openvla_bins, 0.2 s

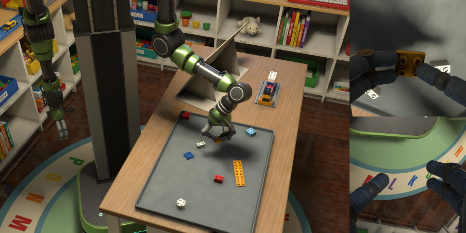R -537 88 1974, 15 93 34, 40 26 -88, 45, tips 0 -32 145, 12 30 147, -12 30 147. L 172 91 1635, 2 77 64, -99 10 -10, 20, tips 0 18 128, 12 -19 130, -12 -19 130. Base. Camera 1989, 1 -76 -65

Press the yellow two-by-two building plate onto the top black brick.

128 128 128 128 128 128 92 128 128 128 128 128 128 128 128 128 154 104 150 125 143 125 10 128 128 128 128 128 128 128 128 128 128 128 128
